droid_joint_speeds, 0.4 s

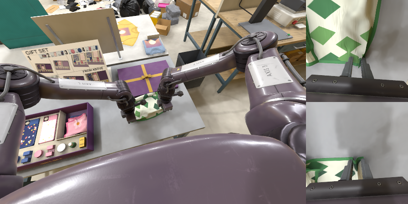R joints 86 33 -124 98 -54 -8 57, 427 -166 14, 0 0 -100, -99 -11 0, 21. L joints 86 12 -124 92 -56 -6 85, 409 44 14, 0 1 -100, -99 -10 0, 20. Torso joints 813. Base. Head -14 60. Camera 119 -17 687, 48 -12 -87, -24 -97 0

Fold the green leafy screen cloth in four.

[0.00, 0.00, 0.00, 0.00, 0.00, 0.00, 0.00, 0.87, -0.01, 0.00, 0.00, -0.01, 0.01, 0.00, -0.01, 0.86, 0.000, 0.000, 0.000, 0.000, 0.00, 0.00]
